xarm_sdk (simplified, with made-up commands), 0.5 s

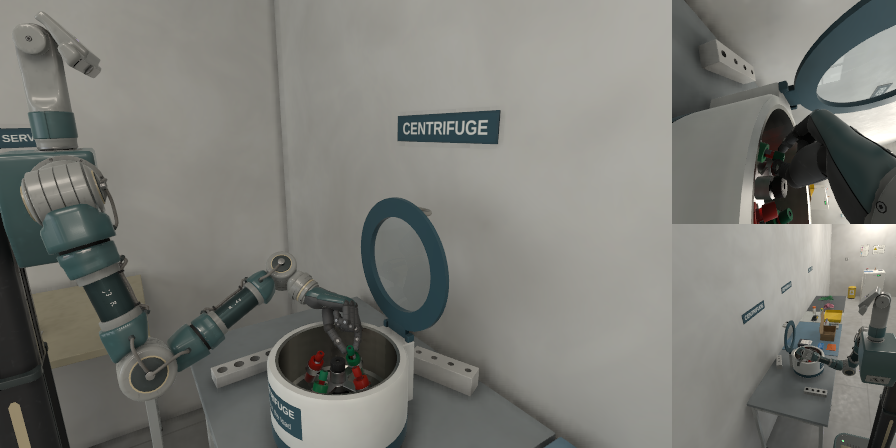R 514 -359 155, -10 -61 -78, 85 -46 25, 2, tips 15 35 124, 16 59 125, 6 45 63, -10 42 56, -22 42 51. Base. Camera 132 -966 605, 49 83 -25, 86 -51 -3
arm.set_servo_cartesian([514.4, -358.5, 155.5, 162.2, 34.7, 51.4])
arm.set_gripper_position(20)
arm.move_thumb(14.8, 34.9, 123.8)
arm.move_index(15.6, 59.4, 125.2)
arm.move_middle(6.4, 44.9, 63.0)
arm.move_ring(-9.7, 42.3, 56.1)
arm.move_little(-21.8, 41.6, 50.8)
base.move(0.0, 0.0, 0.0)

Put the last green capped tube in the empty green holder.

arm.set_servo_cartesian([517.7, -357.2, 149.5, 162.1, 34.6, 51.4])
arm.set_gripper_position(0)
arm.move_thumb(16.7, 44.9, 120.8)
arm.move_index(17.6, 48.4, 121.2)
arm.move_middle(6.4, 44.4, 63.2)
arm.move_ring(-10.1, 41.8, 56.7)
arm.move_little(-21.4, 41.4, 51.1)
base.move(0.0, -0.1, 0.0)
